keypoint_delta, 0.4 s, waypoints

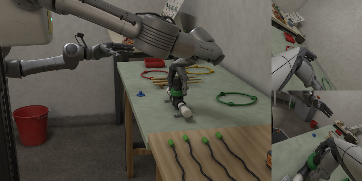R 155 423 1342, 0 100 -2, -43 2 90, 64, tips 12 10 134, 25 91 136, 7 91 136, -11 43 71. L -54 309 1562, 90 7 -44, -44 3 -90, 104, tips 9 10 133, 25 -112 135, 7 -113 135, -11 -113 131. Camera 500, -1 30 95, 100 2 0

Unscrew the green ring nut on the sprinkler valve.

R499500499495501497507499512t500499500i500500499m500500500r500500500 L500500500500500500500500500
